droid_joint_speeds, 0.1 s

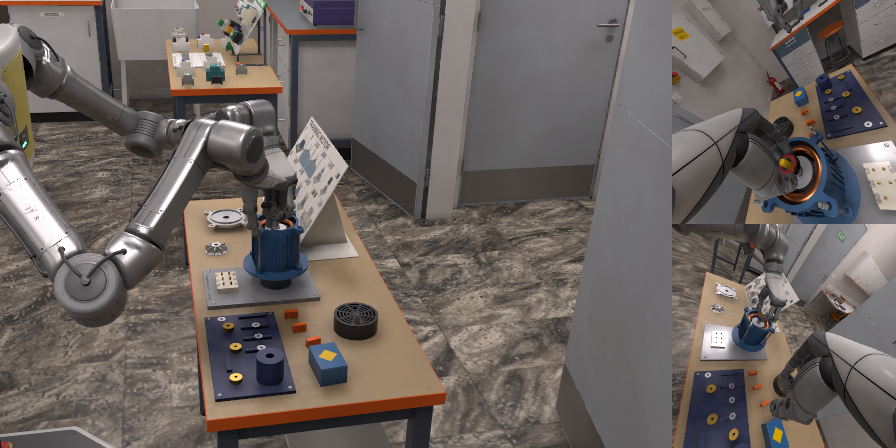R joints 30 45 -11 122 68 -90 -2, 587 -253 308, 0 0 -100, 63 78 0, 21, tips 14 25 134, 16 77 135, 7 47 80, -11 44 71. L joints 43 24 -35 98 55 -77 -12, 658 37 203, 1 1 -100, -41 91 0, 27, tips 15 -27 134, 25 -70 135, 7 -71 135, -11 -47 60. Torso joints 851. Base. Camera 413 -1610 963, 21 88 -43, 98 -22 4

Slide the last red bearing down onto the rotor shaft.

[0.00, 0.00, 0.00, 0.00, 0.00, 0.00, 0.00, 0.79, 0.000, 0.000, 0.000, 0.000, 0.000, 0.000, 0.000, 0.000, 0.000, 0.000, 0.000, 0.000, 0.00, 0.00, 0.00, 0.00, 0.00, 0.00, 0.00, 0.88, 0.000, 0.000, 0.000, 0.000, 0.000, 0.000, 0.000, 0.000, 0.000, 0.000, 0.000, 0.000, 0.000, 0.000, 0.000, 0.00]
